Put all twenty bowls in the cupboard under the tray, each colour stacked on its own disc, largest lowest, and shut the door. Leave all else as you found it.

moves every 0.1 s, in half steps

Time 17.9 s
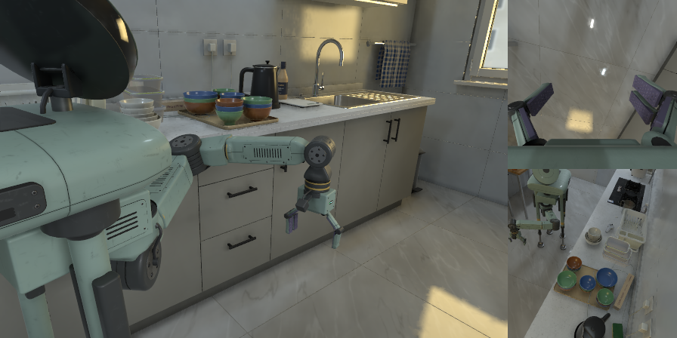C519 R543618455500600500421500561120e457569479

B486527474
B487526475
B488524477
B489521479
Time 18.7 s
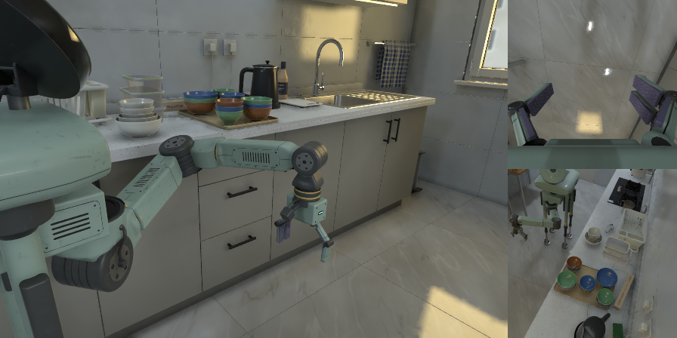C519 R534618441500600500429500571120e452569476

B495510490
B496508492
B497506494
B498504496
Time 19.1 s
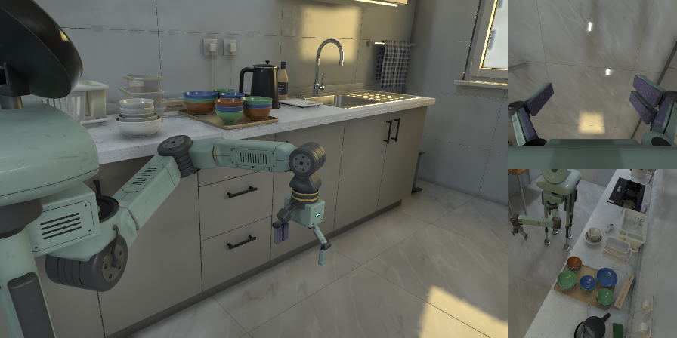C519 R533618439500600500431500572120e451569476

hold
hold
hold
R500494500e500494500
R500480500e500480500
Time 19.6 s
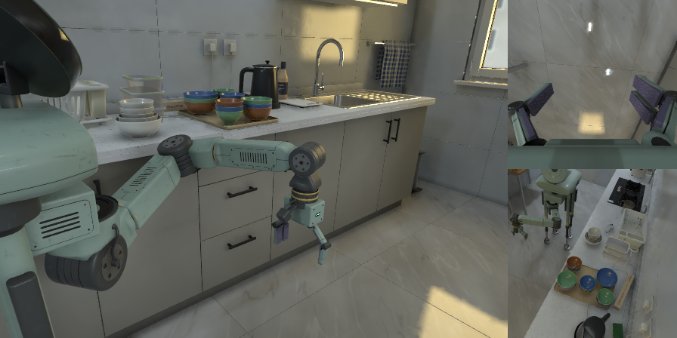C519 R533617439500600500431500572120e451569476

R500464500e500464500
R500452500e500454500
R500446500e500452498
R500452500e500456498
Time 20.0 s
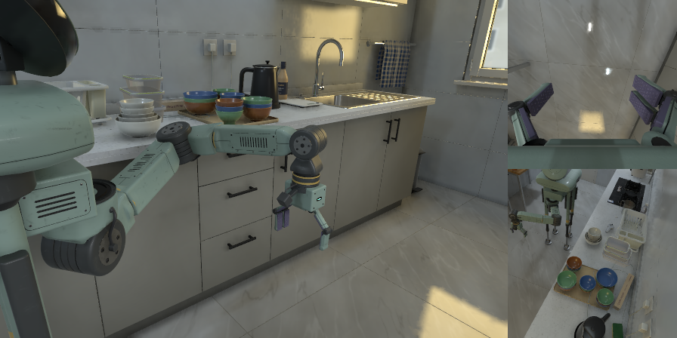C519 R533607439500600500431500572120e451560476

R500458500e500460500
R500460500e500460500
R500460500e500460500
R500464500e500462500
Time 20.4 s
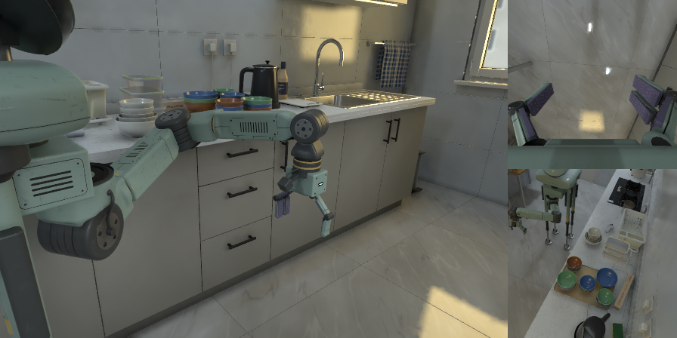C519 R533599439500600500431500572120e451551476

R500466500e500462500
R500474500e500468502
Re500482502
R500498500
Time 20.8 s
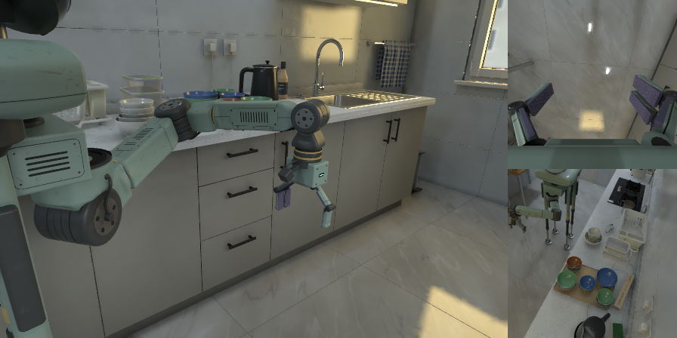C519 R533594439500600500431500572120e451544476

hold
hold
hold
R496492482494498503500
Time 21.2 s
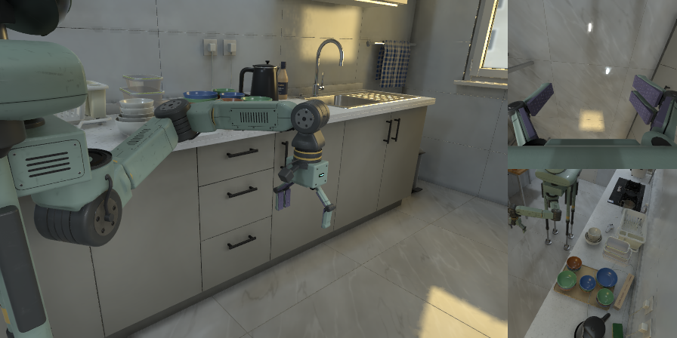C519 R533594439500600500431500572120e451544476

R491482461487496507500
R485472439477496512500
R482466427471496515500
R479464425469496517500
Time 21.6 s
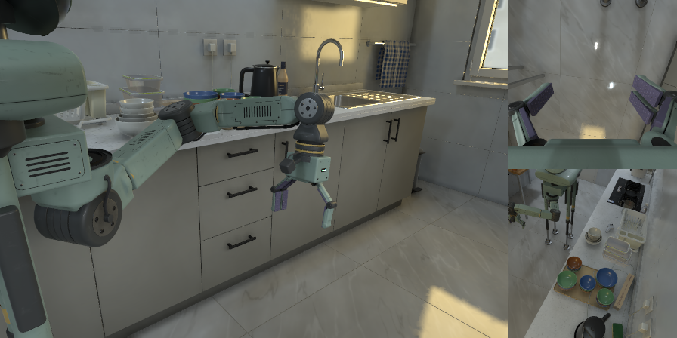C519 R529587425492598482428507569120e454545475

R479460424467498517500
R480460427467500517500
R480460429468502519500
R480460435468504519500
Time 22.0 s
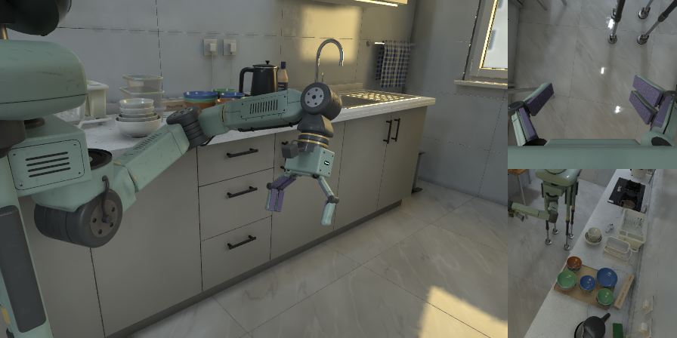C519 R525579409479589460427513567120e460548474

R481458439468506519500
R481460445468506519500
R484460449468508519500e525518492
R482458453468510519500e525522492
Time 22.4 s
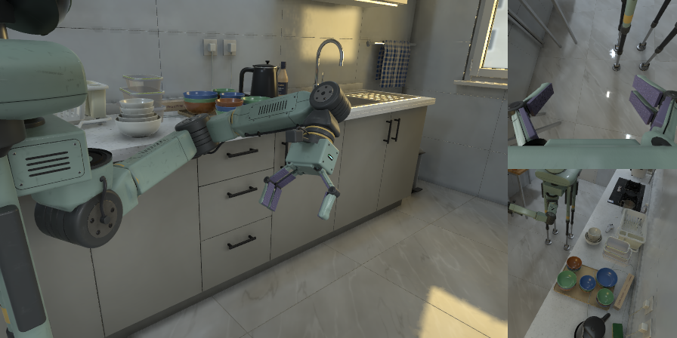C519 R522571399467576444428519567120e465553472

R482460457470510519500e529526489
R483460461472512521500e531530487
R485460465472514521500e531526485
R485462471472514521500
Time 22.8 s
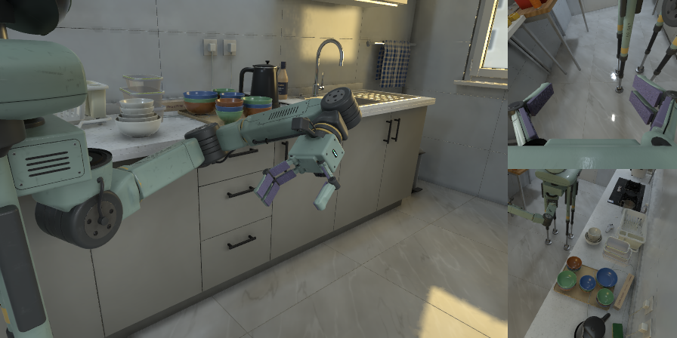C519 R517561390450554432432524569120e471558469

R486462475472514523500
R486462477474516522500
R486462479476516520500
R486462483476518522500
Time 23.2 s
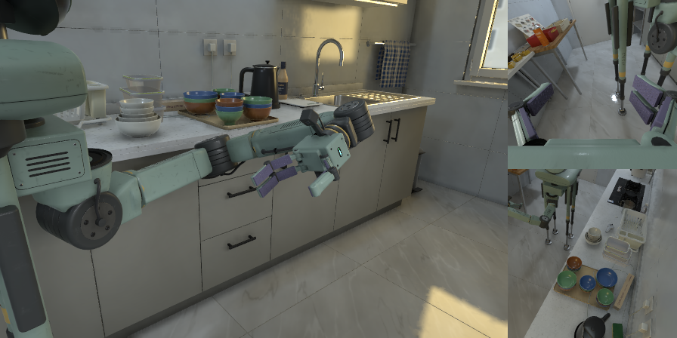C519 R514552385435532431436527572120e478564466

R485462487478518522500e528520479
R487462489478518522500e526518480
R487462491478520524500
R488464495478520524500
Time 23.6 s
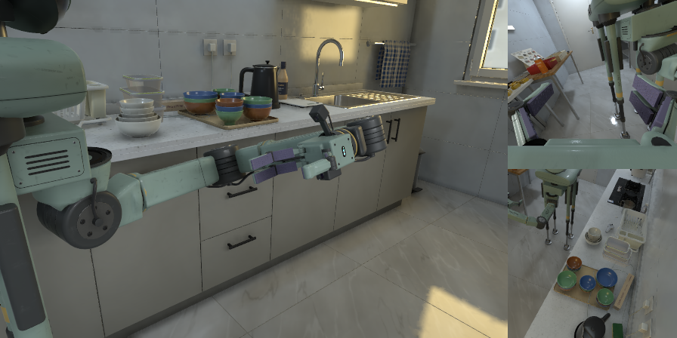C519 R512544383422508438442528577120e484569461

R490466499480520524500
R490464501482520524500
R490464501482522526500e518520480
R490466503482522526500
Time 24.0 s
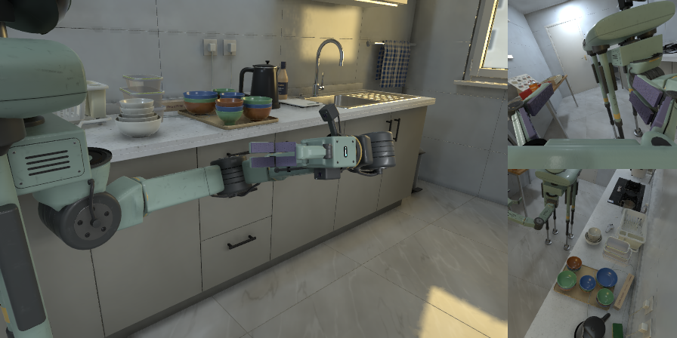C519 R509536383414486451449529581120e488574457

R490466505484522525500
R491464509484524525500
R491466511486524525500
R493466513488522525500
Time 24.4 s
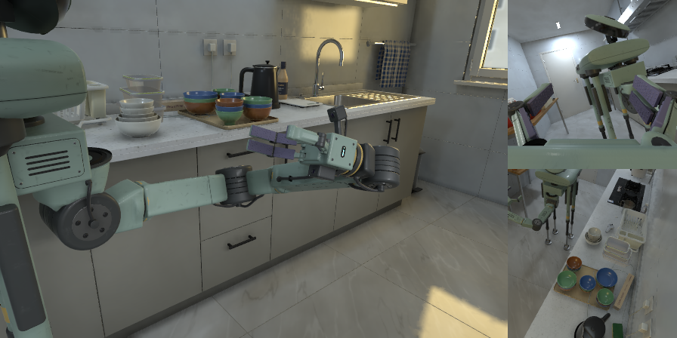C519 R507529385412465469458530586120e491580453

R493468513488522525500
R493470513488522525500e507542483
R495474514490520523500e507540483
R499484510495512514500e501524492
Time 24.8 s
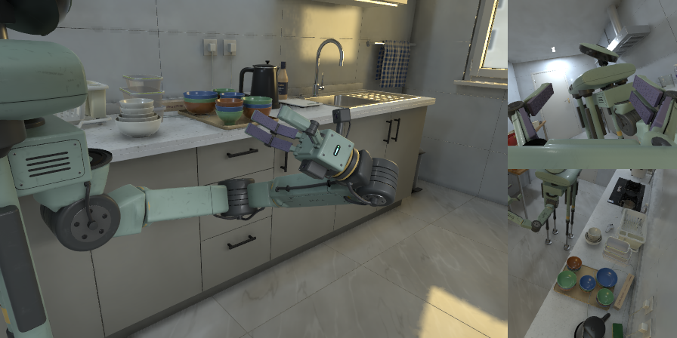C519 R506522388415449485467530589120e493587450

hold
hold
hold
hold
R496496498500502498500
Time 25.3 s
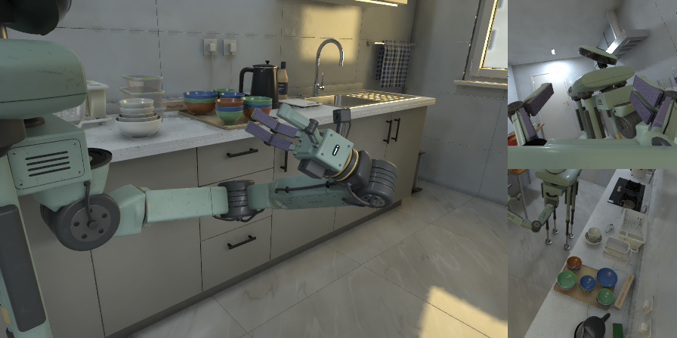C519 R506522388416448486467530590120e493588450

R490488495502506498500
R483480489504510496500e513502483
R477474488503514492500e520504472
R469468487503518490500e525498466
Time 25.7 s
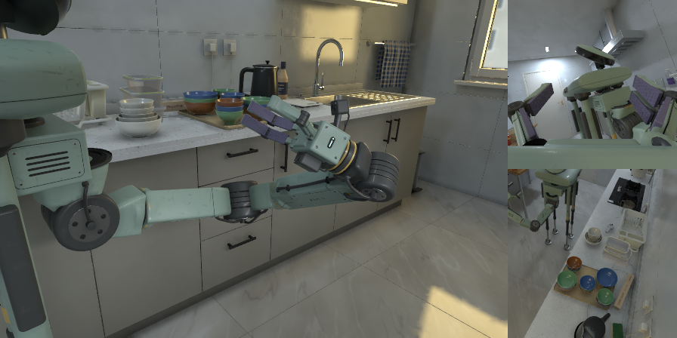C519 R503518386413451491475529592120e496587446

R461462485505522488500e527494462
R453458488507524485500e530494453
R447454493507526483500e533496443
R440452499506528481500e534498435
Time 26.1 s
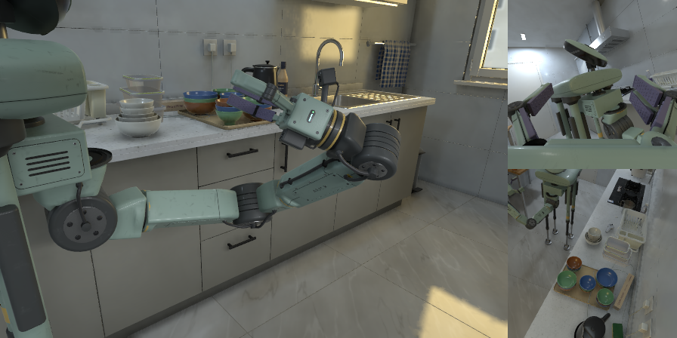C519 R493509384408462505495526596120e502586436

R436454506506530479500e534498427
R431456514506532477500e533496419
R432460524506532475500e529500415
R435468534504528476500e526498407
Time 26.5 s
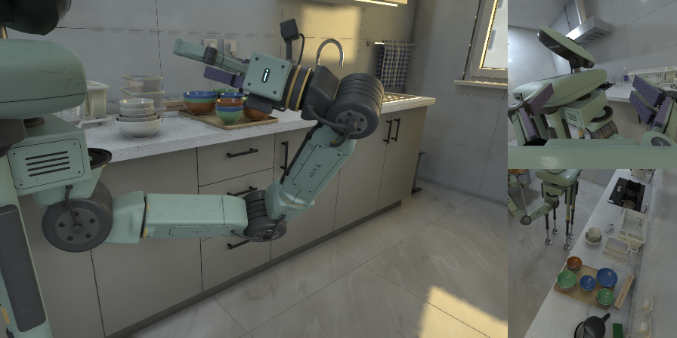C519 R478500387406478526521520596120e509585419

R438476546504528474500e522498402
R443484555502528474500e515500400
R453494564500526474500e509500397
R464506569500524476500e503500393
